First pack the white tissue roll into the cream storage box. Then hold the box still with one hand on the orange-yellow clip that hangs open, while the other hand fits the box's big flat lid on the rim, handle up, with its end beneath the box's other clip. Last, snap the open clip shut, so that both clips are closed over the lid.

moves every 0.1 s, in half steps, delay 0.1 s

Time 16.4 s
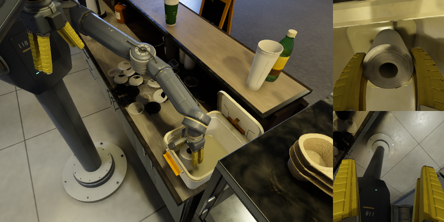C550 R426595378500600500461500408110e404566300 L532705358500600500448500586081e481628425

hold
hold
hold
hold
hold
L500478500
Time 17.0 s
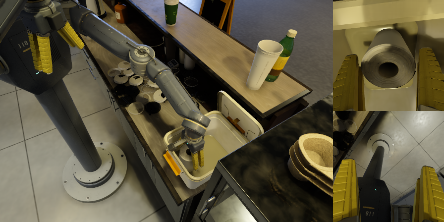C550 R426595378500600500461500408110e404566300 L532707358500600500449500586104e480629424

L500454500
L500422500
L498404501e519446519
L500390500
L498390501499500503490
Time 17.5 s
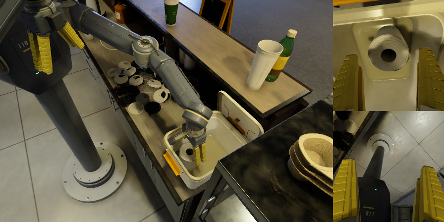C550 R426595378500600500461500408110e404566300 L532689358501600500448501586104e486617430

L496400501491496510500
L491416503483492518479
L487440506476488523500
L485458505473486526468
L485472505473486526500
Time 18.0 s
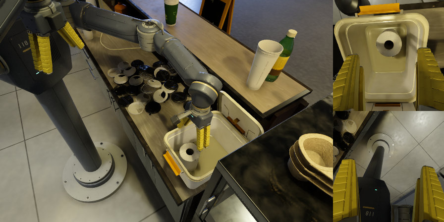C550 R426595378500600500461500408110e404566300 L530668358491599489444504583096e490608438

L485478505473486526479
L485480505473486526500
L487480506473486526491
L489482506473484526500
L487482506474484528495
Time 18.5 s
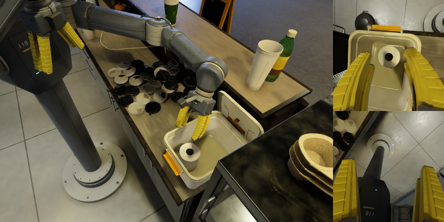C550 R426595378500600500461500408110e404566300 L527661360472589463432509573058e497614454

L488482508475484527500
L489482506477484527497
L492484507478482529500
L492484507479482530500
L492484509479482530500e496560539
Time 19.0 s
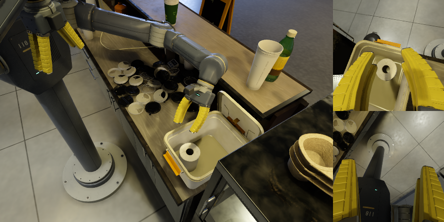C550 R426595378500600500461500408110e404566300 L524657361460570441420505560051e499625467

L492484509481482530500
L494488508481482530500
L494486508481482530500
L495488510482482529500
L497488509483482531500
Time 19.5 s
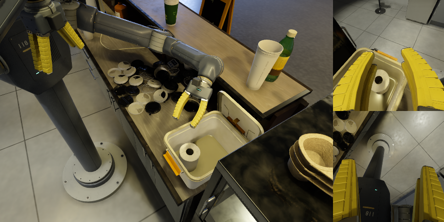C550 R426595378500600500461500408110e404566300 L522652364456547424412491546051e497640477

L498488511483482531500
L498488511483482531500
L499488511486482532500
L502490512486482532500
L502492512486482532500
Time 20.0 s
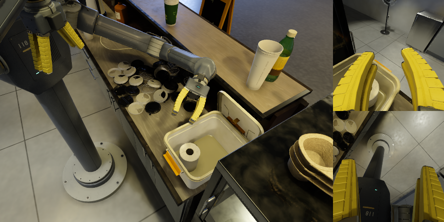C550 R426595378500600500461500408110e404566300 L522649367459523412410472534051e493653485

L500492513486482532500
L500492513486484532500
L503492514486484534500
L505492515486484534500
L505494515486484534500
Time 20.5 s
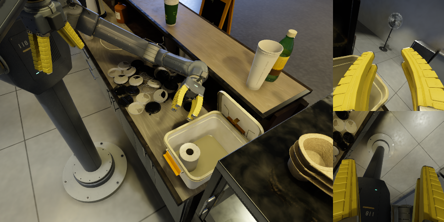C550 R426595378500600500461500408110e404566300 L522647370470502404418449525051e486667491

L507494515488484534500
L507496515488486534500
L508496516486486534500
L508498518486486534500
L508496518488486534500
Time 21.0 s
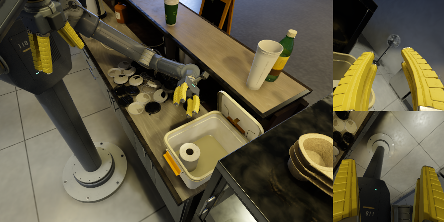C550 R426595378500600500461500408110e404566300 L524645375488483402436426521051e477680496

R502502499 L510496518489486535500
R510516492504502494500 L510500518489486535500
R523532486511506490492 L513500519489488535500
R538552475518510483500 L513500519489488535500
R549566469522512478487 L513500521489488535500
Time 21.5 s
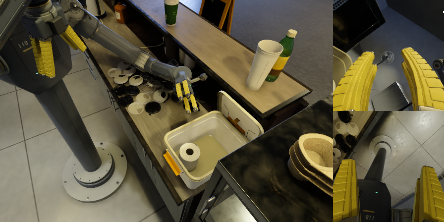C550 R429600376505600505458507409110e402574294 L527645380507473404460411523051e470687500

R552572466523514475500 L514502523489488535500
R554572465525514475490 L516502522489488535500
R556574466525514475500e456620451 L516502522489490535500
R554574465525512475494e451622460 L516504522489490535500
R556574466525514475500 L517504524489490535500
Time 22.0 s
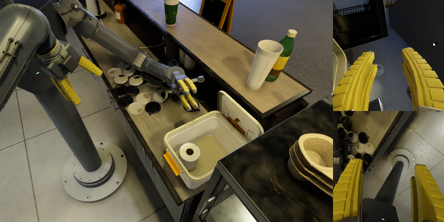C550 R442617368526594523453533418092e394598283 L531645385524469408485405528051e467688506

R554572465525514475493 L519504525489490535500
R554572465525514475500 L519506525489490535500
R556574464525514473493 L521508525487492536500
R556574464525514473500 L522508526487492536500
R556574464525514473492 L522508526489492535497
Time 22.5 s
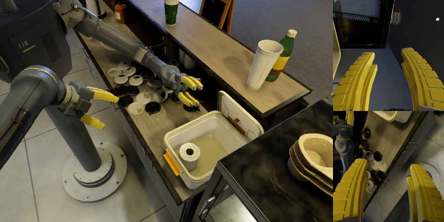C550 R456636358549578538454560435074e378628276 L536646391542471414513408538051e469684515

R554572465525514475500 L524508526489492535500
R554572465525514475491 L525510525489492537495
R556572464525514475500e444602527 L527512525489492537500
R556572464525514473491 L528512526489494537496
R556574464525516473500 L530512526489494537500
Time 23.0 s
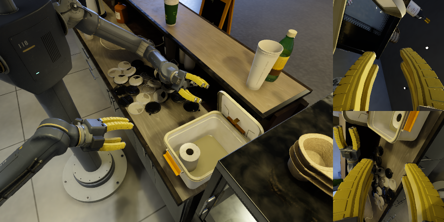C550 R470655349569555546464582456059e361654280 L542649398557479420539422549047e473677522

R556574464525516475491 L530512526489494535495
R556574464525514475500 L534512525489494535500e517466518
R556572466525514475493 L536516524489494537494e518462517
R559572474523516475500 L536516526491494537500e516464516
R563570487523516475500 L534516525491494537495e515468514
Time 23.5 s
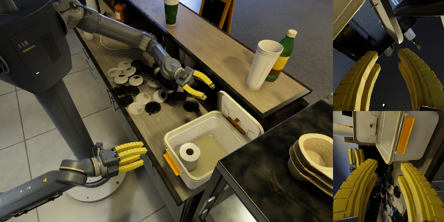C550 R484674340585527546480596479040e353676291 L551652405566491425559444558035e476669527

R565564505520512478500 L536514526489494537500e515466514
R562554521516510484500 L533514523491496535497
R549538526511508490500 L525510517492496526500
R534524520508506493497 L517508513496498518500
R518514509505504496497
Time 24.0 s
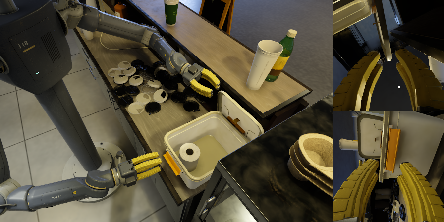C550 R499690341591506540495600496040e359693308 L559656411569506428570470565029e480661530

L503500503499500503500
L499500498
hold
hold
hold
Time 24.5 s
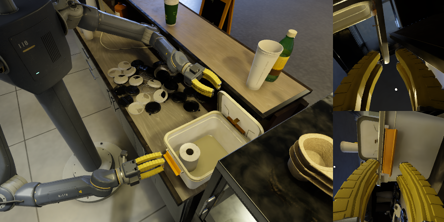C550 R501691342592504539497600499038e361695312 L560657411569508428571474566029e480660530

R513498508 L511502482
R526498514 L524504464502500499495
R536500519500498500500 L535508446
R534502520 L539508440500498500489
R527500516 L544510437
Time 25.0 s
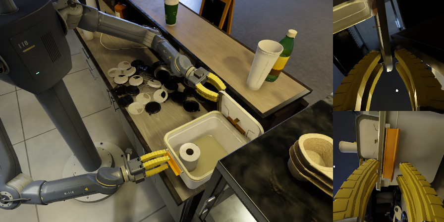C550 R507691345592503539497600498038e366695313 L565658403569508428571473565021e483660523

R516500509 L545510438500500500495
R505496503 L538506451
R499492498 L526506466500500500485
R490486495 L513502483
R487482492 L504500494
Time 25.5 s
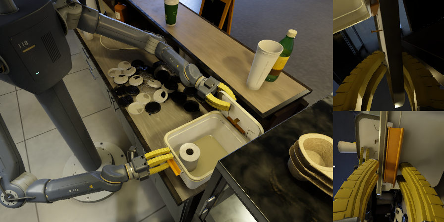C550 R509690347592503539497600498038e370695315 L575660390569508428571473565004e488661506

R490480495
R497484499500500500462
R503504501
R503524503
R503524503 L500500500
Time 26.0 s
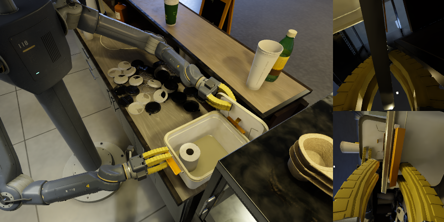C550 R508689346592504539497600498036e368694313 L575660390569508428571473565001e488660505

hold
hold
hold
hold
hold
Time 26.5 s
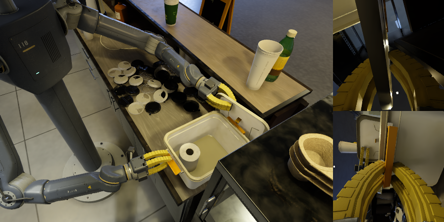C550 R508690346592504539497600499004e369695314 L575660390569508428571473565001e488660505

hold
hold
L503482501502502499500
L503464501504506499500
L497444499508512493500
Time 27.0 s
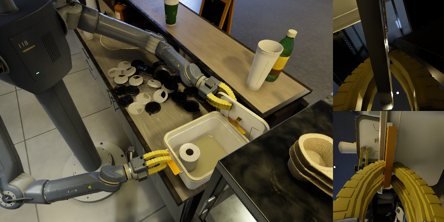C550 R508690346592504540496600500003e369694313 L575657390569508428571472565001e489659506

L492438494513516489500
L489428493511514490500e529404524
L487422494508512493500
L482410491
L474400486504504499500
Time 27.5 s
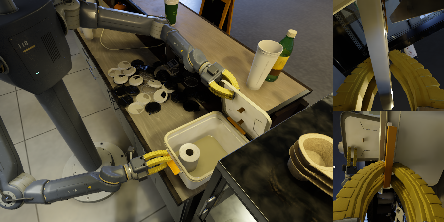C550 R508690346592504540496600500003e369694313 L573640389561510422575462554001e496638511

L463398479503502497500
L452406472503500495500
L436432460504498488500
L422460450510498480500
L417496448513498470500e503528465
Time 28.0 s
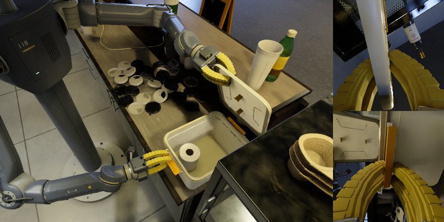C550 R508690346592504539496600500003e369694313 L560617382562510422573456552001e499623510

L417522448514496468500e501542460
L419536449514496466500e498554456
L422538450516496465500e497554453
L426548455516496465500e493554454
L431556458516498467500
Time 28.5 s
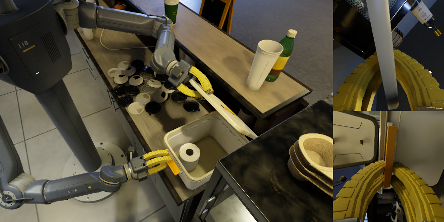C550 R508690346592504539496600500003e369694313 L538624369566502425554429546001e499633500

L438566462516498467500
L446574465516498465500
L452582470516498465500e482558470
L458588474516500467500e483550474
L460586475516500467500e481548475
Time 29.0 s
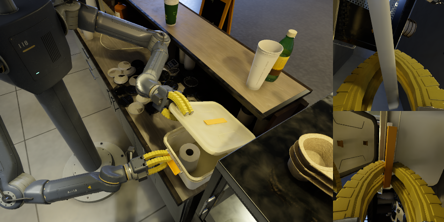C550 R508690346592504540496600500003e369694313 L522645359567491426526409534001e494650488

L465582478515498470500e482546477
L471562482511500477500
L482540489509500484500
L492520496
hold
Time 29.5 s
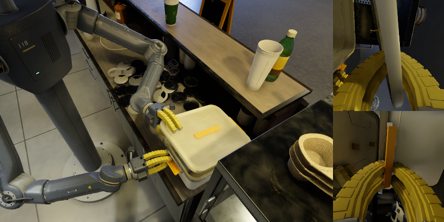C550 R508690346592504540496600500003e369694313 L516659355565486425508404525001e491658484

hold
hold
L503516501503502497500
L505534503505504496500
L506544504513506500500
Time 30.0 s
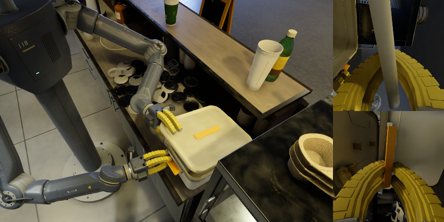C550 R508690346592504540496600500003e369694313 L516662355564487425508403523001e491658484

L503542503520508508500e513472513
L506532504520506510500e518460511
L513520506516504509500e516464509
L518510511510502505500
L526504514
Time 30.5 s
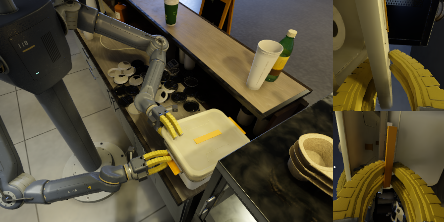C550 R509690346592504540496600500003e369694314 L518670356560501420514401509001e494652487

L529502518
R494500494 L531500517
L529502516
hold
hold
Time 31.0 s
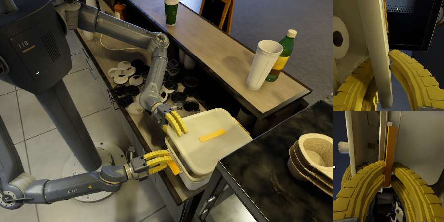C550 R508690346592504539496600499003e369694313 L523671359560502420515401509001e494651490

L497498499
hold
hold
L498494494499502498500
L498492488501504497500
